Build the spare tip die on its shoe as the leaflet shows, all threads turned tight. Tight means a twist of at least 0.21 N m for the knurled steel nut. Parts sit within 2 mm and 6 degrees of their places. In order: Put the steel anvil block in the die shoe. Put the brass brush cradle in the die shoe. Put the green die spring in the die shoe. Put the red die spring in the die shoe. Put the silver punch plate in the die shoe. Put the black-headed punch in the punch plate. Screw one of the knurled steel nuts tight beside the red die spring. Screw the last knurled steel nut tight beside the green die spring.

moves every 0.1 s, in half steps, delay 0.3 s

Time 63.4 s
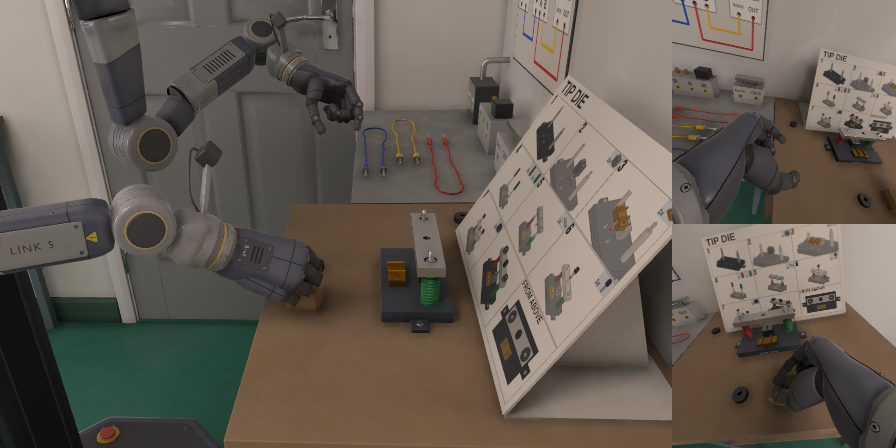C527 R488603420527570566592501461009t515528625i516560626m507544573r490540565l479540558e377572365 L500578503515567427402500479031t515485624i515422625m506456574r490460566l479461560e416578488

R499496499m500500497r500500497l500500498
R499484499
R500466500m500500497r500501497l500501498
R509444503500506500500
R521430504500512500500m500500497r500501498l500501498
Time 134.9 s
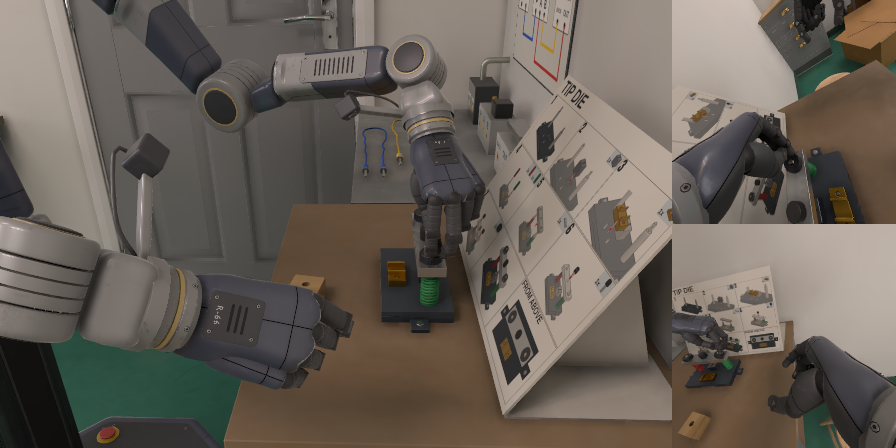C527 R493579358523567571595500469032t515515625i515579625m506544574r490540566l479539560e415578385 L530590411501600493479507598000t514445616i521450624m505447624r490457556l478458551e460556475

L492472512502496504500t496520504i500486504m499491500r500502504
L487456534499488507500t495540508i501467506m500478502r500502508l501502505
L481454561498478511500t496542507i502466505m500471504r500501504l501502507
L474468583495468517500t499527503i500481501m500477501r500500502
L475480594494460521500t500514500i498490498r500500502l501501504
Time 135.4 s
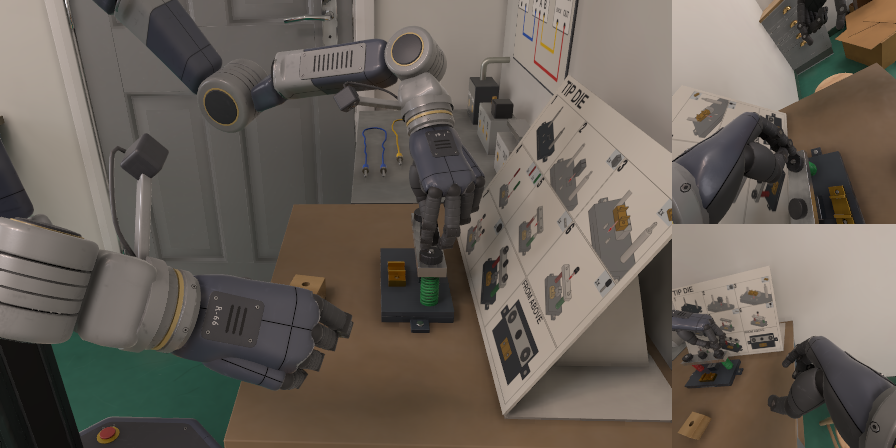C527 R493579358523567571595500469032t515515625i515579625m506544574r490540566l479539560e415578385 L529586413500600494477506597000t516452615i526446626m506445623r490458559l478459552e460556475

L471490599492456523500t501506501
L471494599489454523500i498497498r500500502
L472498594485452522500t501501501
L473498590484452520500r500501501
L473498587482454519500r500501501
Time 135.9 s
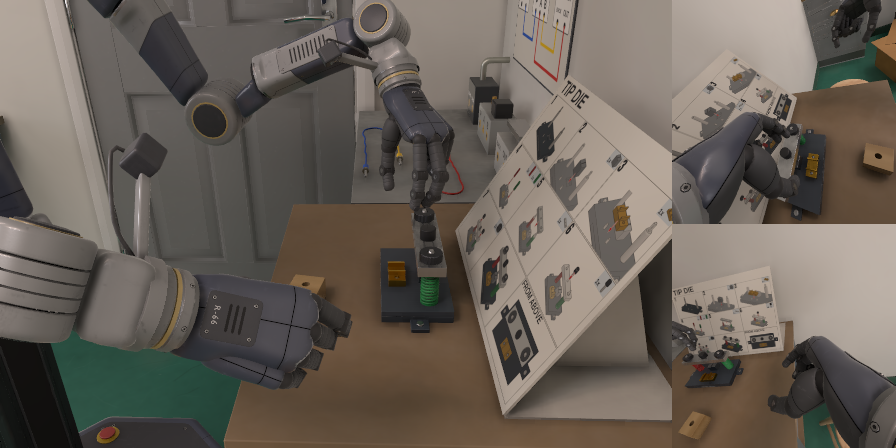C527 R493579358523567571595500469032t515515625i515579625m506544574r490540566l479539560e415578385 L522580436487598485444505583061t513491623i526415627m506416625r490459564l479461560e451564484

L473500587481454518500t501499501i499500499
L472500586479454516500
L470498587479454513500
L469500589478454512500
L468500590476454511500
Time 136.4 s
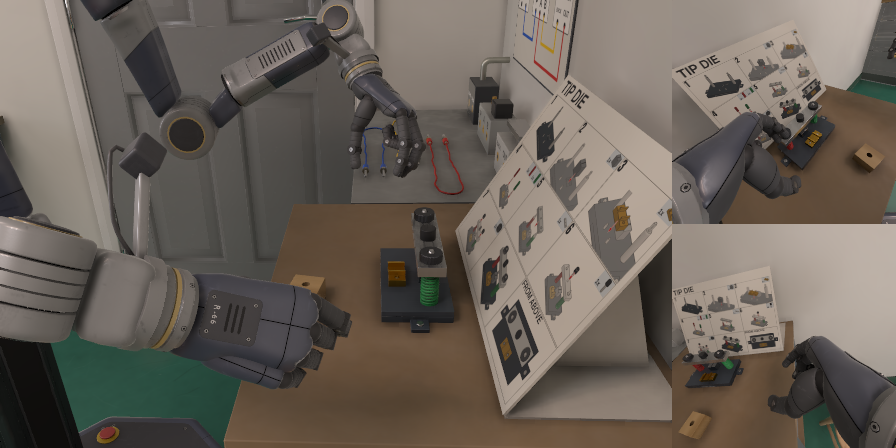C527 R493579358523567571595500469032t515515625i515579625m506544574r490540566l479539560e415578385 L515579459482590460412504548061t515491624i524416626m506415625r490460566l479461560e437573489

L466500595475454507500
L465500599476456502500
L465500596479460502500
L466498592482466502500
L471498575486476500500
